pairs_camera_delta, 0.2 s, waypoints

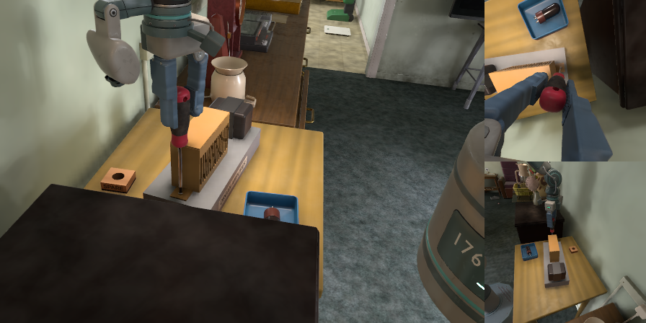R -110 -69 631, -6 83 56, -68 37 -63, 31. Base. Camera 519, 7 -83 -56

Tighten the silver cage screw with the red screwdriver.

position x=-4 y=+1 z=+6 rotation rx=-1.2 ry=+18.8 rz=+13.1 grip=-9 | base forward=+0 left=+0 turn_left=+0.0
